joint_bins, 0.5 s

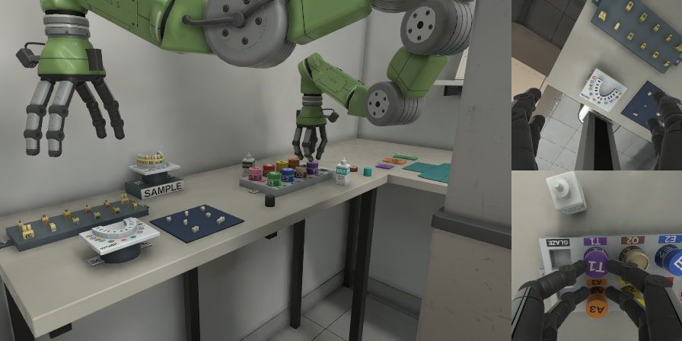R joints 18 -3 22 92 123 144 15, 439 -312 76, 0 0 -100, 0 100 0, 20, tips 19 -18 146, 18 18 147, -18 18 147, -18 -17 147. L joints 26 -34 90 59 115 154 -150, 401 352 208, 0 0 -100, 52 -85 0, 126, tips 18 74 147, 18 -74 147, -18 -74 147, -18 74 147. Torso joints 831. Base. Camera -185 546 304, 68 -68 -26, -71 -71 1

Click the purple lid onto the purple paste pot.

127 135 116 124 142 110 142 20 128 131 128 128 124 127 128 123 127 128 132 127 128 128 128 128 128 128 128 255 128 128 128 128 128 128 128 128 128 128 128 128 128 128 128 128
